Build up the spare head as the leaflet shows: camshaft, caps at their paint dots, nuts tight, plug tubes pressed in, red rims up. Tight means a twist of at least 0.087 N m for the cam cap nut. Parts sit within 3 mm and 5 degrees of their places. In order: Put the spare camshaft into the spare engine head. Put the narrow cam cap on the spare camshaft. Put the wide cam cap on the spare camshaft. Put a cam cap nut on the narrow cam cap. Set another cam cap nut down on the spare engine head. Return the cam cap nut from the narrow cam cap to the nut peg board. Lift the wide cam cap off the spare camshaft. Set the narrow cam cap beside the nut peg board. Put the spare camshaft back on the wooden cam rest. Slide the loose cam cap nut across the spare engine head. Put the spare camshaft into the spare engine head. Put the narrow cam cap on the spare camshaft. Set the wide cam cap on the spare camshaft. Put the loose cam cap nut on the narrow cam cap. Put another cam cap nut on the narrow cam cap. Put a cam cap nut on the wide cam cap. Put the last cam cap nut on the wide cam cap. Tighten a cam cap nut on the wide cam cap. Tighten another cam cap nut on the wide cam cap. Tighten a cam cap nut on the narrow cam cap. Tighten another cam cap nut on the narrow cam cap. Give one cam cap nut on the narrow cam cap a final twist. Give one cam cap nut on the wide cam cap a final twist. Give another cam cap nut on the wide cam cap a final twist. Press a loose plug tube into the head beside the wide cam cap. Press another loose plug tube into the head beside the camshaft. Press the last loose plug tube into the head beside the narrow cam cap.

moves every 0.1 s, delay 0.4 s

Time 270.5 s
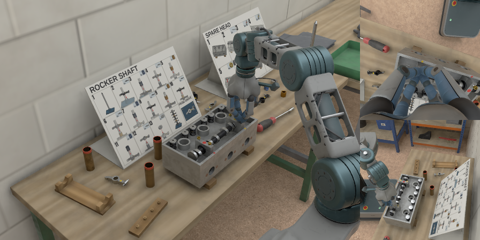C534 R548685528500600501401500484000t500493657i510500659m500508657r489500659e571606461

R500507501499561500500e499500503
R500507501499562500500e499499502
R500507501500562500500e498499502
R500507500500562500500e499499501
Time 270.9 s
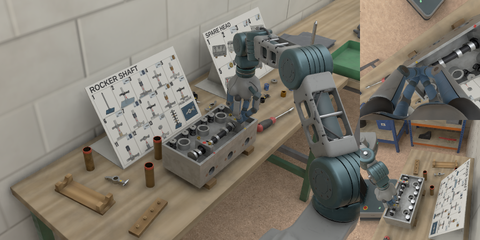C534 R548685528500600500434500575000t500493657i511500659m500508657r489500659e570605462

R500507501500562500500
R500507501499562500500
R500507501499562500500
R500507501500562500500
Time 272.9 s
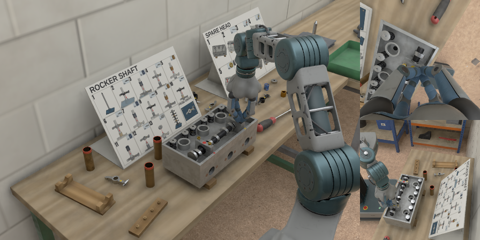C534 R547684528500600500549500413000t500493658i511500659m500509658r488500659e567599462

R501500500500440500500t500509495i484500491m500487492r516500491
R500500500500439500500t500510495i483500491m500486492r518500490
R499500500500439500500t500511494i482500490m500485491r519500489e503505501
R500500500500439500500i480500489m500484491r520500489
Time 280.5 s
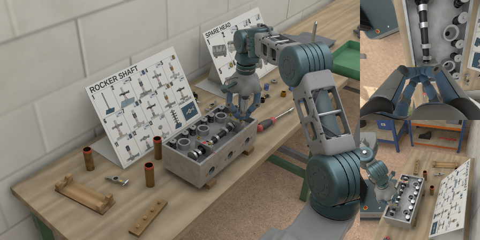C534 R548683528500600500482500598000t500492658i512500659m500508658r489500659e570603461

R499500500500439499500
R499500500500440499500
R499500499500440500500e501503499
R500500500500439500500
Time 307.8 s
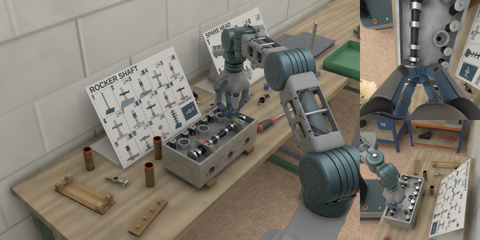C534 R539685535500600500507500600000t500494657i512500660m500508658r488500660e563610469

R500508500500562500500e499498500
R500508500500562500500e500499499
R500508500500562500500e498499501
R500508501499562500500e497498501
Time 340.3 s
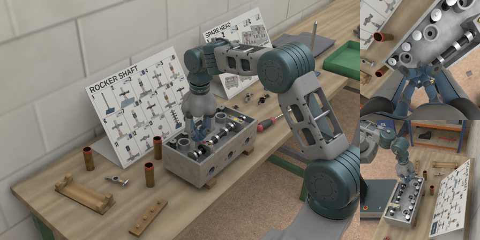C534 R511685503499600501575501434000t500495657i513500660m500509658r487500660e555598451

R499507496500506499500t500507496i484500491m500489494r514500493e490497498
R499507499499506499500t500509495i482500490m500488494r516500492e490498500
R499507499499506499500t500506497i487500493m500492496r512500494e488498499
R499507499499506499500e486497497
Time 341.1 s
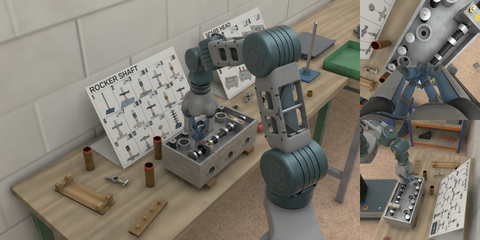C534 R511685504499600501563501422000t500493658i513500660m500507657r488500659e544588448

R499507499499506500500e487500498
R499507499499506500500e487500497
R499507498500506499500e488500497
Re492500499
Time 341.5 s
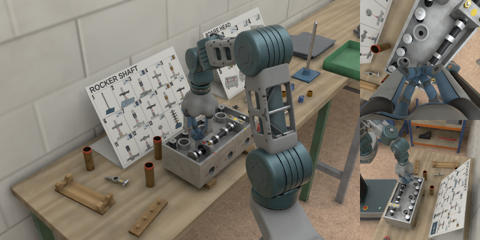C534 R511685504500600501556501417000t500493658i513500660m500507657r488500659e539587445

hold
hold
R499499499
R499492499499496500500m500493497
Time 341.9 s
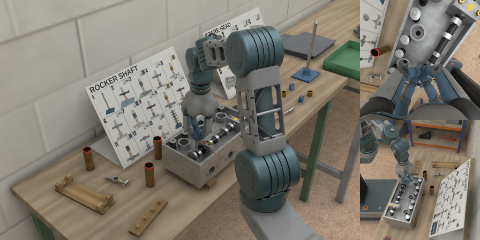C534 R511685504500600501550501413000t500493658i513500660m500507656r488500659e536587444

R500492500499476500500m500492496
R501496500500453500500t500507496i485500492m500490495r514500493
R500499500500442500500t500508496i484500492m500489494r515500492
R500500500500440500500t500509495i483500491m500488493r517500491
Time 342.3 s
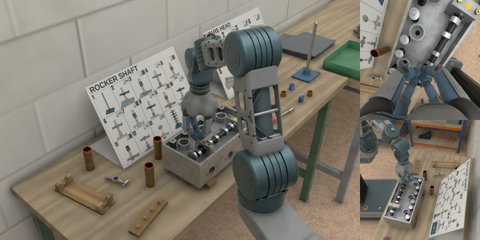C534 R511684503500600501550501414000t500493658i513500660m500508657r488500659e536586443

R500500500500440500500t500510495i481500490m500487493r518500490
R500500500500439500500i480500489m500485492r519500489
R500500500499439500500t500511494i479500488m500484491r520500488e511502505
R500500500499440500500
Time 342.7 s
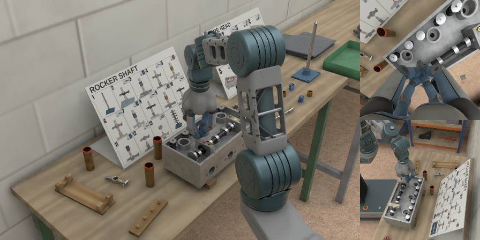C534 R511682503500600500597500475000t500493657i513500660m500508657r488500659e538586444

R501500500500440501500
R500500500500439501500
R500500500500439500500
R500501500500439500500
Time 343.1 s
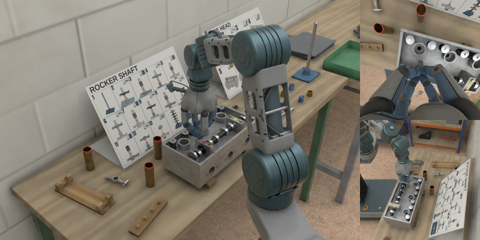C534 R511682503500600500586500551000t500493658i512500660m500508657r488500659e542587446

R500501500500440500500
R500500500500440500500
R500500500500439500500
R500500500500439500500e507503504
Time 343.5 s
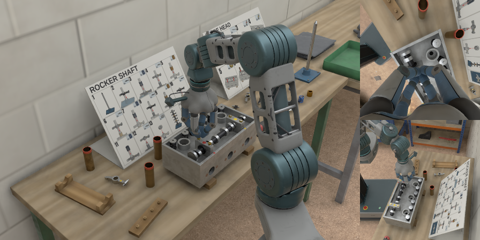C534 R511682503500600500514500599000t500493658i512500660m500508657r488500659e544588447

R500500500500440499500
R500500500500440500500
R499500500500439500500
R500500500500439500500
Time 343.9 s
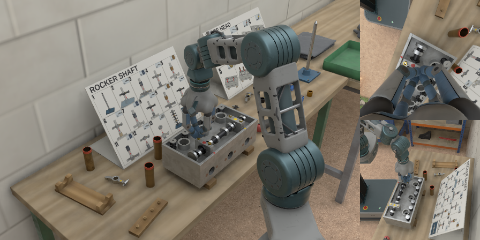C534 R511682503500600500431500572000t500493658i512500660m500508657r488500659e547588448

R500500500500440500500
R500500500500440500500
R500500500500439500500
R500500500500439500500
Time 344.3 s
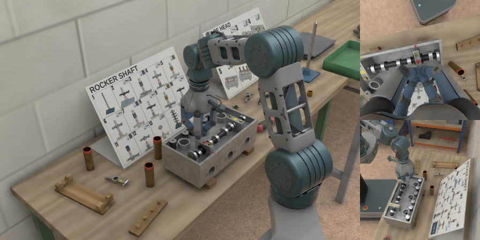C534 R511682503500600500400500491000t500493658i512500660m500508657r488500659e548589448

R500500499500439500500e506504500
R500501500501444500500
R501508500501465500500
R500515500500491500500
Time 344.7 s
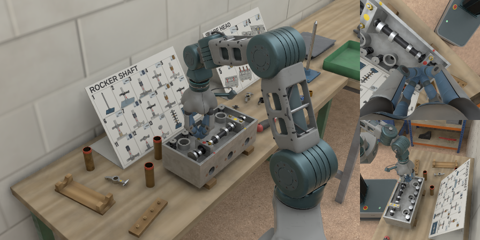C534 R511682503500600500455500411000t500493658i512500660m500508657r488500659e550590449

R499512500500522500500
R499508500500547500500t500508496i483500491m500488493r517500491
R500508500499559500500t500506498i487500494m500492496r513500494
R500508500499561500500
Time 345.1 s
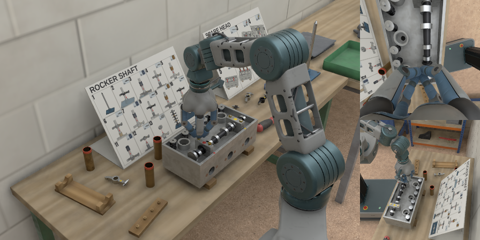C534 R511685504500600501505501400000t500494657i512500660m500508657r488500659e551591450

R500508500499561500500t500506497
R500508500499562500500i489500494e497500502
R500508499499562500500e497501503
R500508499499561500500e496500502
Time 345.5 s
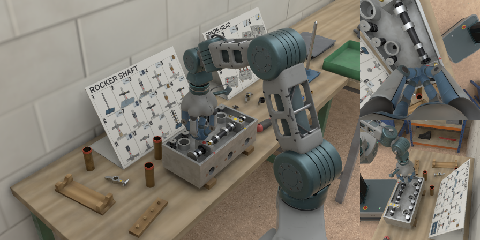C534 R511685504500600501443501418000t500493658i510500659m500507657r488500659e549590449

R500508500499561500500
R500508500499561500500
R500507500499561500500
R499507500499562500500
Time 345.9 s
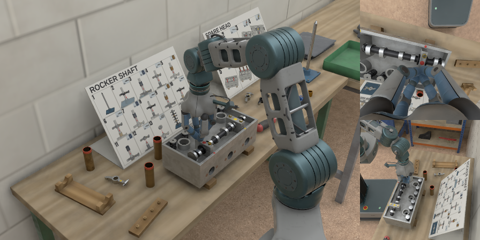C534 R511685504500600501400500503000t500493657i510500659m500508657r490500659e548590449

R499507500499562500500
R499507500499561500500
R499507500499561500500e495500501
R499507500500561499500e496500501
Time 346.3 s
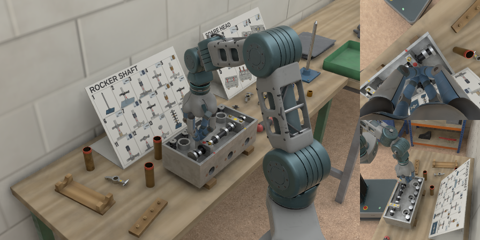C534 R511685504500600500440500580000t500493657i511500659m500508657r489500659e546589448

R500507500500561500500e494500500
R500507500500561500500e493499499
R500507500499562500500
R500507500499562500500
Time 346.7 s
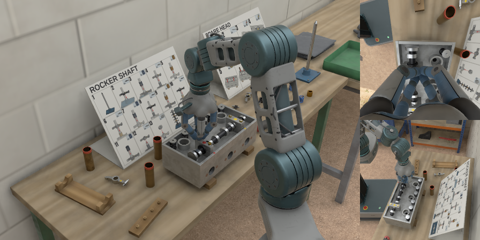C534 R511685503500600500513500599000t500493657i511500659m500508657r489500659e544588448

R500507500500561500500
R500507500500561500500
R500507500500561500500
R500507500499561499500
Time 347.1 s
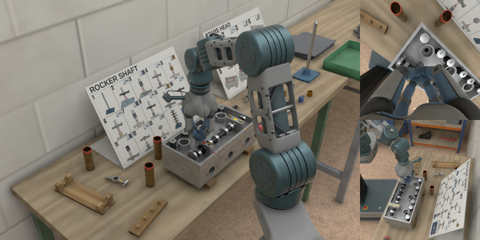C534 R511685503499600500591501542000t500493658i511500659m500508657r489500659e541587447

R500507500499562499500e492501500
R500507500499558500500
R500507500500537500500
hold
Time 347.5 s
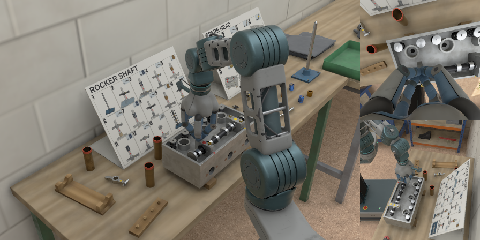C534 R511685503499600501590501457000t500493658i511500659m500508657r489500659e537587445

hold
hold
R500499500
R500492500499497500500
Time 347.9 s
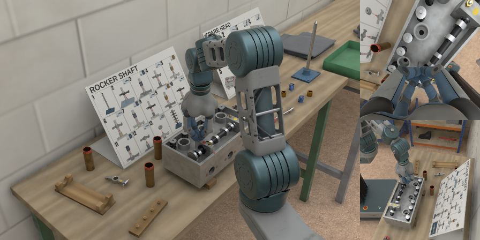C534 R511685503499600501554501416000t500493658i511500659m500508657r490500659e536587444

R500492500500476500500
R500495499500453500500t500508496i488500494m500490495r514500493
R500499499500442500500t500509496i486500493m500489494r515500492
R500500500500440500500t500510495i484500491m500487493r516500491
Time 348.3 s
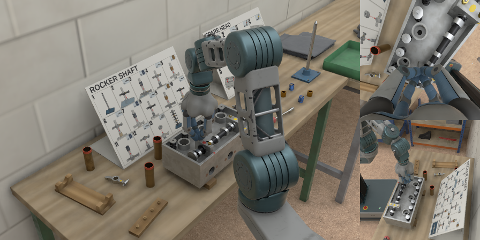C534 R511684504500600501555501416000t500492658i510500659m500508657r489500659e536587443

R501500500500439500500t500511494i483500490m500486492r518500490e511501505
R500500500500439500500i481500489m500485491r519500489
R501501501500440500500t500512493i480500488m500483490r520500488
R500500500500440500500i480500489
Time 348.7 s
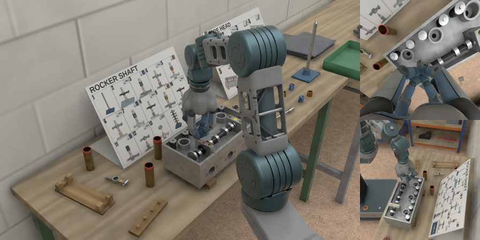C534 R511682503499600500595501469000t500492658i512500659m500508658r488500660e539586444

R499500500500439500500r520500488
R500500500500439500500
R500500500500440500500
R500500500499440500500
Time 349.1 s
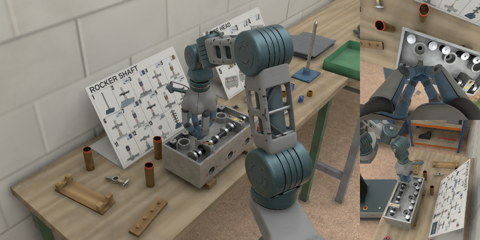C534 R511683503500600500583500555000t500492658i511500659m500508658r489500660e542587446

R500500500499439500500e508503505
R500500500500439500500
R501501500500440500500
R499500500500440500500
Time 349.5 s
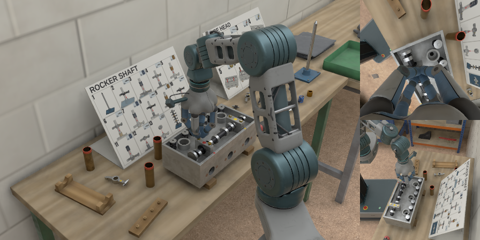C534 R511682503500600500509500600000t500492658i511500659m500508658r489500660e544588447

R499500500500439500500
R501500500500439500500
R500500500500439500500
R500500500500440500500
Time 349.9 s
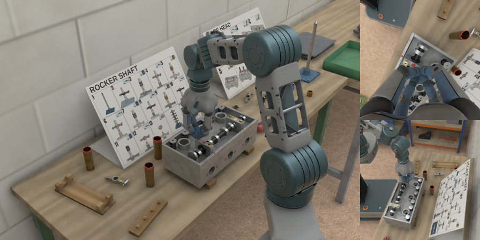C534 R511683503500600500428501569000t500492658i511500659m500508658r489500660e547589448

R500500500500440500500
R500500500500439500500e506504501
R500500500500439500500
R500500499500440500500
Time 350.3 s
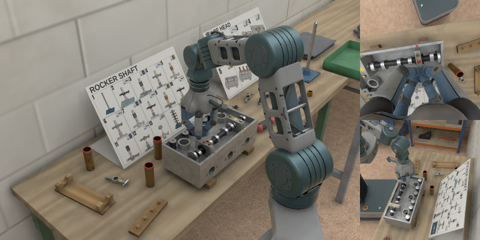C534 R511682503501600500403501475000t500492658i511500659m500508658r489500660e548589448

R499500500500440500500
R500502500500443500500
R501509500500464500500
R500514500500491500500
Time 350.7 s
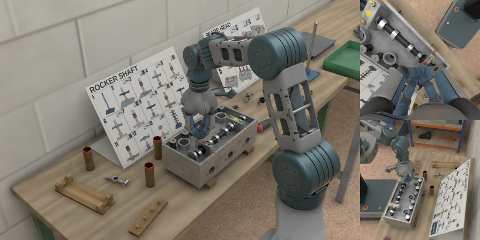C534 R511682503500600500449500414000t500492658i511500659m500508658r489500660e550591449

R500511500500523500500
R500508499500548500500t500508496i485500492m500488494r515500492
R500508500500559500500t500507497i488500494m500491496r512500494e498501501
R500508500500562500500
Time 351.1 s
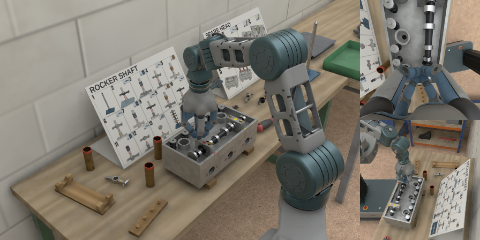C534 R511685504500600500511500401000t500493658i511500659m500508658r489500659e550592450

R500508500499562500500
R500508500499562500500r511500494
R500508500499562500500
R500508500499562500500
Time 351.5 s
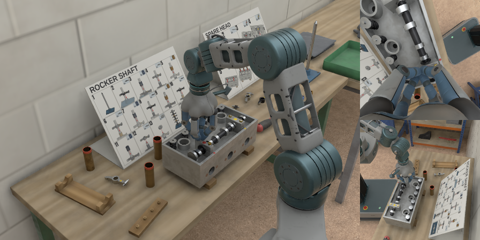C534 R511685503500600501448501415000t500492658i512500659m500507657r488500660e550591449

R500508500499562500500
R499508500499562500500e496500503
R499508500499561500500e496501503
R500508500499561500500e495500502
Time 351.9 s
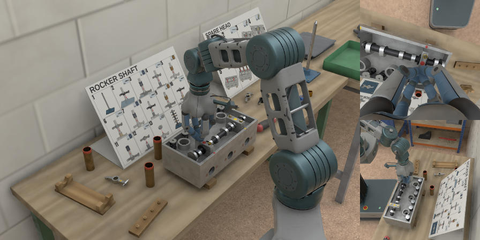C534 R511685504500600501401500488000t500493658i511500659m500507657r489500659e548590449

R500508500499562500500
R500508500499562500500
R500508500499562500500
R500508500499562500500
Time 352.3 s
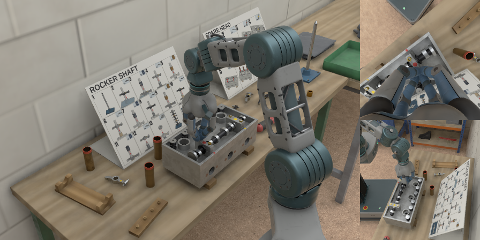C534 R511685503500600500429500570000t500493658i511500659m500507657r489500659e546589449

R500508500499562500500
R500507500499562500500
R500507500499562499500e494500500
R500507500500562499500e494500500
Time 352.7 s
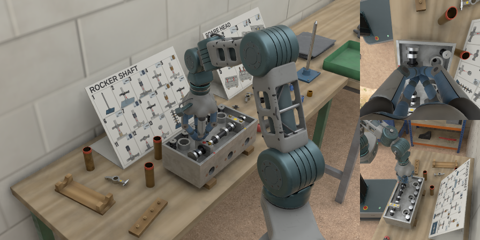C534 R511685503499600500510500599000t500493658i511500659m500507657r489500659e544588448

R500507500500562500500
R500507500500562500500
R500507500499562500500
R500507500499562500500
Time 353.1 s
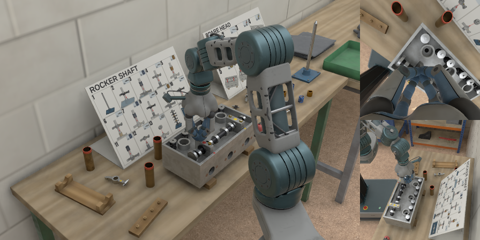C534 R511685503499600500590500544000t500493658i510500659m500508658r489500659e542587447

R500507499500561500500
R500507499500557499500
R500507500499537499500e496502502
R500507500499515500500
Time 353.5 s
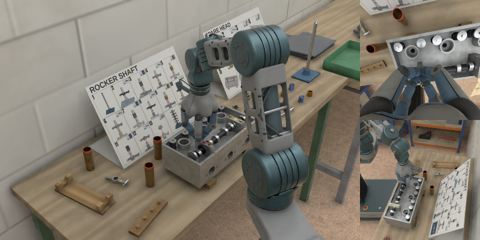C534 R511685504499600500595501467000t500492658i510500659m500508658r489500659e538587445

hold
hold
R500499499
R500492500500496499500
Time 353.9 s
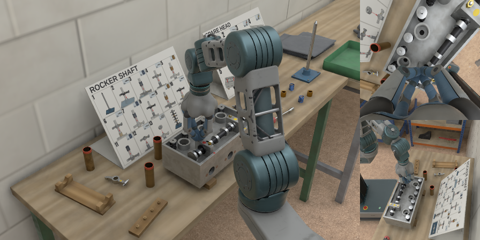C534 R511685504499600501555501417000t500492658i510500659m500508658r489500659e536587444

R500492500500476500500m500491495
R500496499500454500500t500508495i487500493m500489494r513500493
R500500500500442500500t500509495i485500492m500488493r515500492
R500500500500439500500t500510494i484500491m500487492r517500491
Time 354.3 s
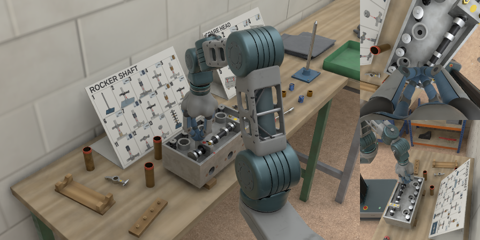C534 R511684504500600501557501418000t500492658i511500659m500508658r489500659e537587443

R500500500500439500500t500511494i482500490m500485491r518500490
R500500500500440500500t500512494i481500490m500484491r519500490e510502505
R500500500500440500500t500512493i480500489m500483490r520500489
R501500500500439500500t500513493
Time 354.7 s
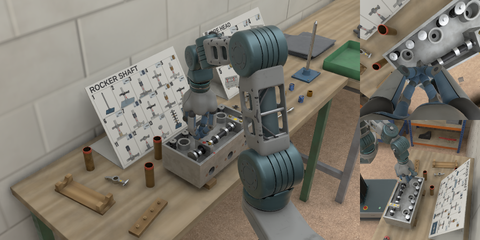C534 R511683503499600500595501470000t500492658i512500659m500509658r488500659e539587444

R500500500500439500500
R500500500500439500500
R500500500500440500500
R500500500500440500500
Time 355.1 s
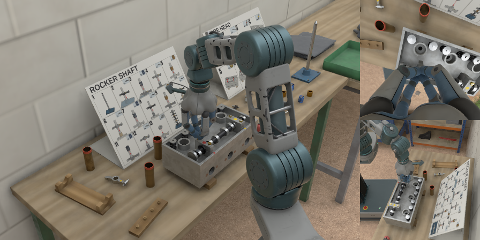C534 R511683503500600500576500565000t500492658i511500659m500508658r489500659e543587446

R500500500500439500500
R500500501500439500500
R500500500500440500500e507503505
R500501500500440499500
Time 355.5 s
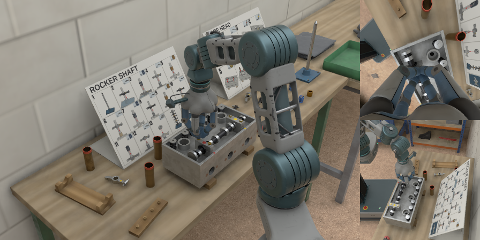C534 R511683503500600500508500600000t500492658i511500659m500508658r489500659e545588447

R500500500500439499500
R499500500500439500500
R500500500500440500500
R501500500500440500500
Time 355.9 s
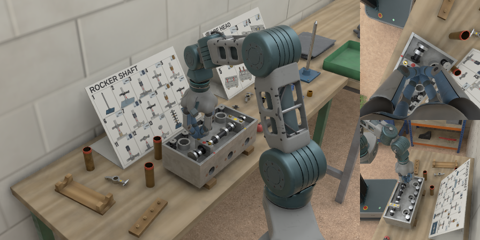C534 R511683503500600500427500568000t500492658i511500659m500508658r489500659e547589448

R500500500500439500500
R499500500500439500500
R500500500500440500500
R500500499500440500500e506504501
